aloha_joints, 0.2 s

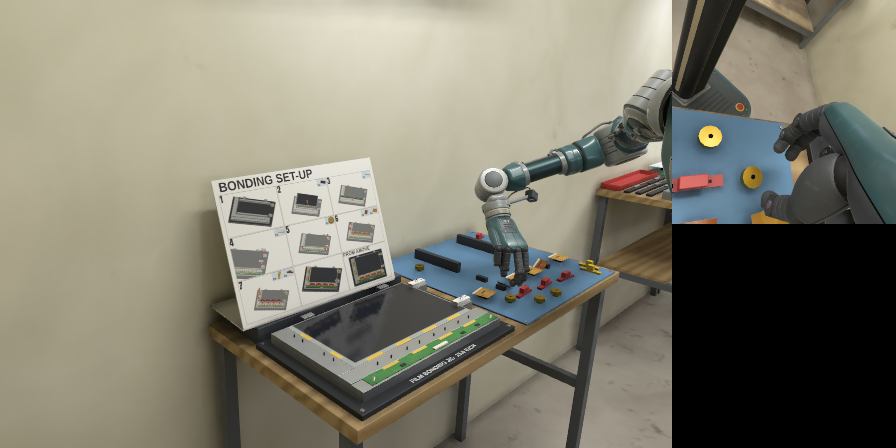R joints -50 61 28 109 101 -80 -105, 225 -368 67, 0 0 -100, -16 99 0, 39, tips 15 20 124, 23 74 125, 6 74 125, -10 40 66, -21 39 60. Torso joints 784. Base. Camera 693 796 565, -5 -95 -30, -100 5 1
[-0.875, 1.066, 0.492, 1.897, 1.761, -1.390, -1.825, 0.40, 0.015, 0.020, 0.124, 0.023, 0.074, 0.125, 0.006, 0.074, 0.125, -0.010, 0.040, 0.066, -0.021, 0.039, 0.060, 0.784, 0.000, 0.000, 0.000]

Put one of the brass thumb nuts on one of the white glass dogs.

[-0.871, 1.067, 0.486, 1.895, 1.760, -1.388, -1.825, 0.40, 0.015, 0.020, 0.125, 0.023, 0.074, 0.125, 0.006, 0.074, 0.126, -0.010, 0.041, 0.066, -0.021, 0.039, 0.060, 0.784, 0.000, 0.000, 0.000]
